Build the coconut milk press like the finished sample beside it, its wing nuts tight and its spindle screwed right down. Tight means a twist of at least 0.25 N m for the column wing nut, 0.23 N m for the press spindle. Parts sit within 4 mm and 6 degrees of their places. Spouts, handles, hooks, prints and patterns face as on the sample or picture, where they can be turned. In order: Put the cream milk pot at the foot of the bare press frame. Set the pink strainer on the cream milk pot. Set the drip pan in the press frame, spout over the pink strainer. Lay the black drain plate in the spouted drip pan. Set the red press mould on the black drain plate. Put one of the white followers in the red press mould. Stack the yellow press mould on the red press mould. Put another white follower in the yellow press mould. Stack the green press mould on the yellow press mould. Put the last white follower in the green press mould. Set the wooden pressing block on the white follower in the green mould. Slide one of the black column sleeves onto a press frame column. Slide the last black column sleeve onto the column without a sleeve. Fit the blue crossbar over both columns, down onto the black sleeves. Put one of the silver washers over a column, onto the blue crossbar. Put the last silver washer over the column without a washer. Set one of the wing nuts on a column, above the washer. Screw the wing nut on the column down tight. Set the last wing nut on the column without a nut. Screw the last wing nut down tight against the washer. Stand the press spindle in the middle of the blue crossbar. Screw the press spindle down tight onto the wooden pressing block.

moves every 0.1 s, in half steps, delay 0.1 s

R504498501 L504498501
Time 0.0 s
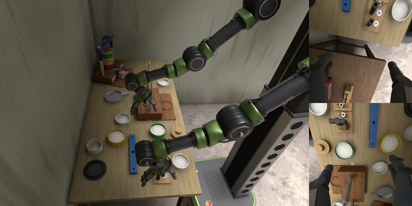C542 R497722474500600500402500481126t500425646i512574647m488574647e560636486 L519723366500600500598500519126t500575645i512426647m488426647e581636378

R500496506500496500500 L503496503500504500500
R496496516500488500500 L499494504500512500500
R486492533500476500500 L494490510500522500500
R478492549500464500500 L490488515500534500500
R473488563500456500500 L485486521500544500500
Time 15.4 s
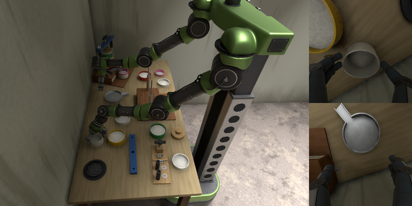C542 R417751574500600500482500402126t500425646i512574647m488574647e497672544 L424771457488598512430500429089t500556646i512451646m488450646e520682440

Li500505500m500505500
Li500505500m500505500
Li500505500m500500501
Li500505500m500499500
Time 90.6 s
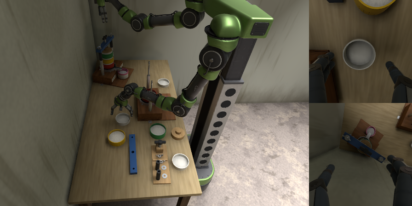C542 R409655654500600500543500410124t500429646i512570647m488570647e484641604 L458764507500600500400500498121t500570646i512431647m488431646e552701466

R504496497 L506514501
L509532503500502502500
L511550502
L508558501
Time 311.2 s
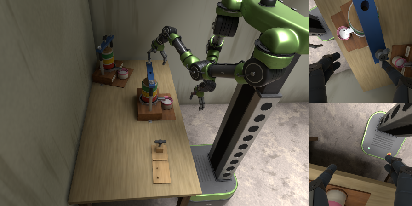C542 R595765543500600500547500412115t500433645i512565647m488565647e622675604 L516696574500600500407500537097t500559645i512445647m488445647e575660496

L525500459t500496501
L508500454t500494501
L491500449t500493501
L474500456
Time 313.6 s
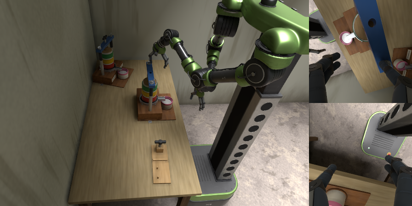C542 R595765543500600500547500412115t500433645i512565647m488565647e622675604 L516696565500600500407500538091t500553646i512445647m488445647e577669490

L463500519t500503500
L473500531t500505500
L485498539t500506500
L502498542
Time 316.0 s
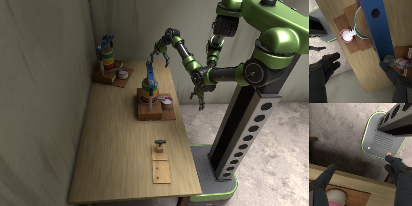C542 R595765543500600500547500412115t500433645i512565647m488565647e622675604 L520696569500600500407500538092t500554646i512445647m488445647e578667492

L467498475t500501500
L459498487t500502500
L460498503t500503500
L462498517t500504500
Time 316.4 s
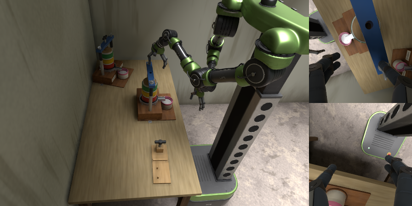C542 R595765543500600500547500412115t500433645i512565647m488565647e622675604 L514697565500600500407500537090t500552646i512445647m488445647e576668490

L475500529t500505500
L484498537t500506499
L501498540t500506499
L515498540t500506499
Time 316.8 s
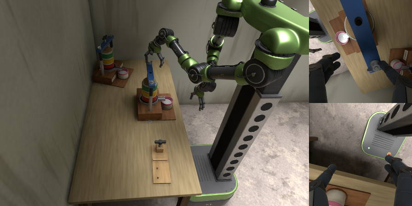C542 R595765543500600500547500412115t500433645i512565647m488565647e622675604 L510697569500600500407500537093t500555646i512445647m488445647e573662493

L530498533
L541498523
L544498508
L546498494t500499500
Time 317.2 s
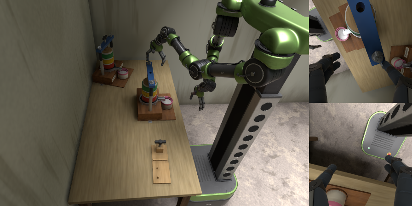C542 R595765543500600500547500412115t500433645i512565647m488565647e622675604 L514697575500600500407500537099t500561645i512445647m488445647e574659496

L543498480t500497500
L535500467t500496501
L523500459t500494501
L508500454t500493501
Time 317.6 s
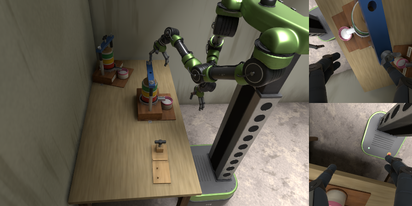C542 R595765543500600500547500412115t500433645i512565647m488565647e622675604 L519697573500600500407500537101t500562644i512445647m488445647e578664494

L491500451t500492501
L475500452t500493501
L466500468t500496501
L458500483
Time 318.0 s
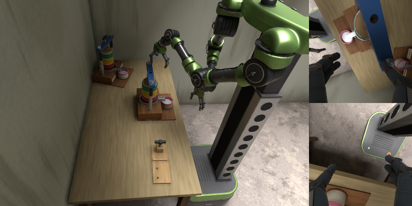C542 R595765543500600500547500412115t500433645i512565647m488565647e622675604 L518697566500600500407500538092t500553646i512445647m488445647e578669490

L458500502t500502500
L462500517t500504500
L474500527t500505499
L484498535t500506499
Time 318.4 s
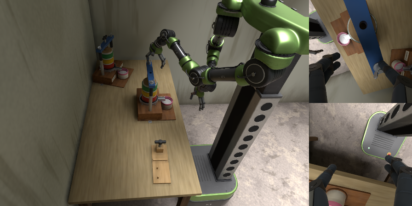C542 R595765543500600500547500412115t500433645i512565647m488565647e622675604 L512697567500600500407500537090t500552646i512445647m488445647e574666491

L499498539t500506499
L513498540t500506499
L528498534t500505499
L539498525
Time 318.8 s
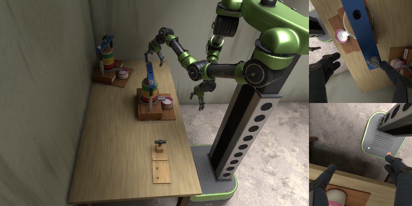C542 R595765543500600500547500412115t500433645i512565647m488565647e622675604 L511697572500600500407500537096t500557645i512445647m488445647e573660495

L546498510
L548498495
L541498489t500498501
Lt500495501
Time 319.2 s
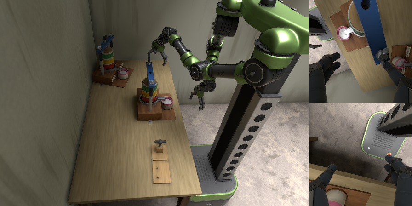C542 R595765543500600500547500412115t500433645i512565647m488565647e622675604 L516697574500600500407500537102t500563644i512445647m488445647e576661496

Lt500492502
Lt500489502
Lt500487502
Lt500485503
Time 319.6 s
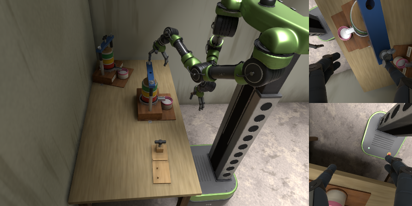C542 R595765543500600500547500412115t500433645i512565647m488565647e621675604 L518697574500600500407500537104t500566644i512445647m488445647e577663495

Lt500484503
Lt500483503
Lt500482502
L515500493t500482502
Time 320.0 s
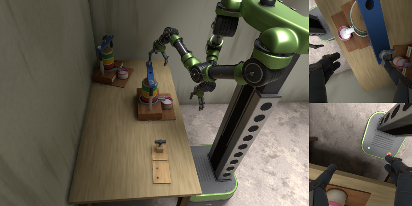C542 R595765543500600500547500412115t500433645i512565647m488565647e621675604 L518697574500600500407500537101t500563645i512445647m488445647e577663495

L518500489t500481502
L521500484t500481502
L521500480t500479501
L520500478t500478501
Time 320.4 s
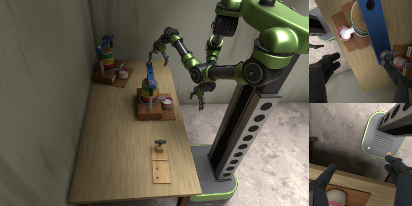C542 R594765544500600500547500412115t500433645i512565647m488565647e621675604 L518697573500600500407499537100t500562645i512445647m488445647e578664494

Lt500477501
Lt500475502
Lt500473502
Lt500472502
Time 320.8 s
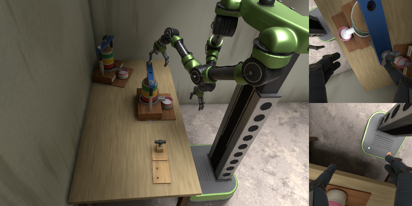C542 R594765544500600500547500412115t500433645i512565647m488565647e621675604 L519697573500600500408499538102t500564644i512445647m488445647e578666493

Lt500471501
Lt500469501
L513500492t500468501
L510498498t500467501
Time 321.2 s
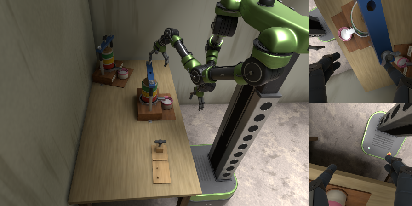C542 R594765544500600500547500412115t500433645i512565647m488565647e621675604 L519697573500600500408500539101t500563644i512445647m488445647e578666493

L507498503t500467501
L503498506t500468500
L505484505t500469499
L510464500
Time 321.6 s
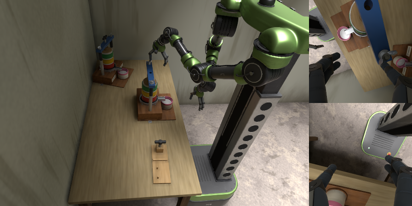C542 R594765543500600500547500412115t500433645i512565647m488565647e621675604 L517697574500600500407500538092t500554646i512445647m488445647e577663494

L518444485500496500500t500476499
L524430465500494500500t500479499
L533450437500490502500t500490500
L538480418500488502500t500515501
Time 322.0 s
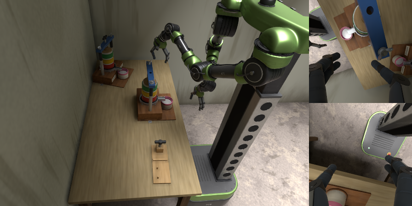C542 R595765544500600500547500412115t500433645i512565647m488565647e621675604 L520689572500600500407500536070t500532645i512445647m488445647e577662495

L543516403500486502500t500523500
L548536392500484502500t500520499
L554546383500482502500t500511499
L555550374500480502500
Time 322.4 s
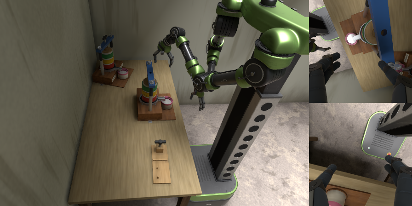C542 R595765543500600500547500412115t500433645i512565647m488565647e622675604 L526691557498600501404498529091t500553646i512445647m488445647e582674487

L554550370500480502500t500502500
L550550369500480502500
L545550368500480500500t500501500
L539550367500480500500
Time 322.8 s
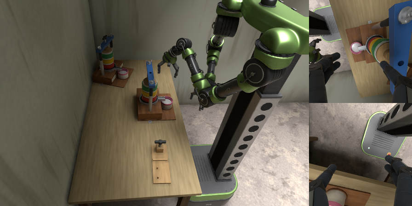C542 R595765543500600500547500412115t500433645i512565647m488565647e622675604 L534699537497600502402496518094t500556646i512445647m488445647e589689473

L533550366498478500500
L527550365498478500500
L518552365498476500500
L510552364500476498500
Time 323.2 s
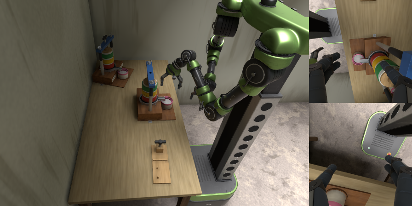C542 R595765543500600500547500412115t500433645i512565647m488565647e622675604 L539707516496600502400496507095t500556646i512445647m488445647e598698456

L500554366499476496500
L492554365501476496500
L484556367501476496500
L478556368501474496500
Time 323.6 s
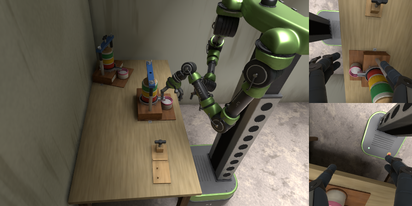C542 R595765543500600500547500412115t500433645i512565647m488565647e622675604 L538715495498600502400498493095t500556646i512445647m488445647e605703441

L477558370499474496500
L477558370497472496500
L477556370498472498500
L476556368498472500500
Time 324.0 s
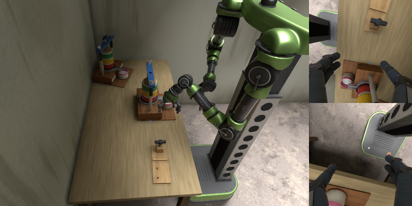C542 R595765543500600500547500412115t500433645i512565647m488565647e622675604 L534725474500600502402501479095t500556646i512445647m488445647e613705430

L477556370498474500500
L477556372496474501500
L480548392496478501500
L487538415498482500500
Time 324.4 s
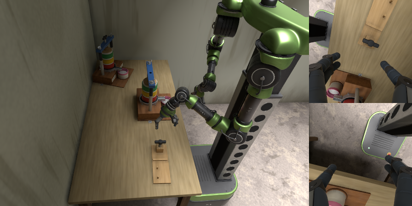C542 R595765543500600500547500412115t500433645i512565647m488565647e622675604 L530734454501600501407501465095t500557646i512445647m488445647e620705425

L492522447
L497510472498494502500
hold
L501500496
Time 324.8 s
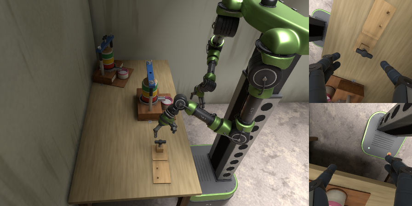C542 R595765543500600500547500412115t500433645i512565647m488565647e622675604 L529738445500600501409500459095t500557646i512445647m488445647e623705425

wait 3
L500500500
hold
L498500500
hold
hold
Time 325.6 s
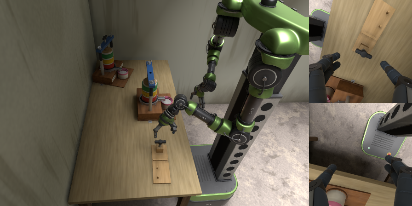C542 R595765543500600500547500412115t500433645i512565647m488565647e622675604 L529738445500600500409500458095t500557646i512445647m488445647e623705425

hold
hold
R502492500e500492500 L502492500e500492500
R502476500e500478500 L502478500e500478500
R502458498e500462500 L502458500e498462500
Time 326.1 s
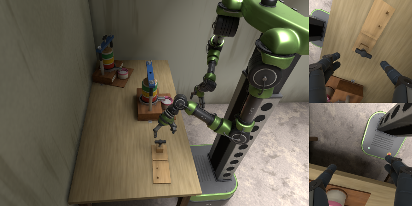C542 R595765543500600500547500412115t500433645i512565647m488565647e622675604 L528737445500600500409500458095t500557646i512445647m488445647e623705425

R500440498e500450502 L502440498e496452501
R500436498e500444502 L502436498e496448501
R502438500e500444502 L502438498e496446501
R502444500e500446500 L502444498e498446500
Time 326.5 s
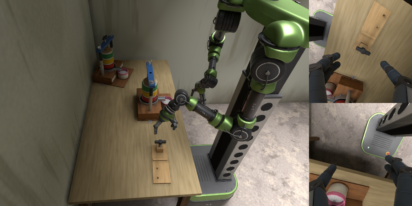C542 R595756543500600500547500412115t500433645i512565647m488565647e622668605 L528728445500600500409500458095t500557646i512445647m488445647e623698425

R502446500e500446500 L502446498e500446500
R502446500e500446500 L502446498e500446500
R502448498e500448498 L502448500e500446500
R502458498e499450496 L502458500e502446500
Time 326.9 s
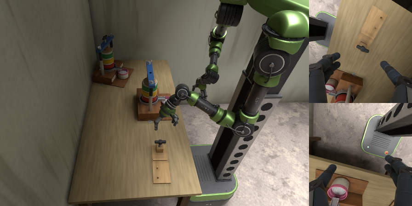C542 R595747543500600500547500412115t500433645i512565647m488565647e622659605 L528720445500600500409500458095t500557646i512445647m488445647e623690425

R500474498e499464494 L502474500e502460500
hold
L502496498
hold
